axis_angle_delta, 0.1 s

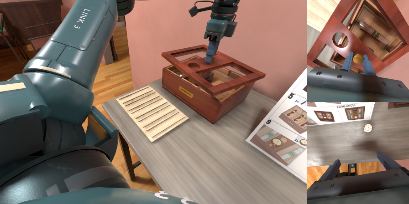R 300 -280 233, 1 0 -100, 0 -100 0, 110. L 565 254 184, 0 0 -100, 98 19 0, 29. Base. Head 45 42. Camera 89 59 401, 52 53 -67, 71 -71 0

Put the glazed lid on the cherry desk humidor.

right position: 0.0 0.0 0.0
left position: 3.0 0.9 -1.8; rotation: 0.00 -0.07 1.00 10.0; gripper: 0.0
base: 0.0 0.0 0.0
